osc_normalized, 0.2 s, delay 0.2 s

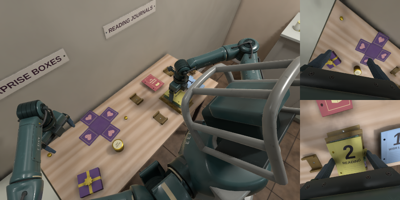R 401 -185 62, 0 -1 -100, 16 -99 1, 94. L 462 410 185, 1 0 -100, 50 -87 0, 110. Base. Camera 33 274 822, 46 -34 -82, -60 -80 -1

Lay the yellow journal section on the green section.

[-0.001, 0.000, -0.013, 0.000, 0.000, 0.000, -0.71, 0.000, 0.000, 0.000, 0.000, 0.000, 0.000, -1.00, 0.000, 0.000, 0.000]
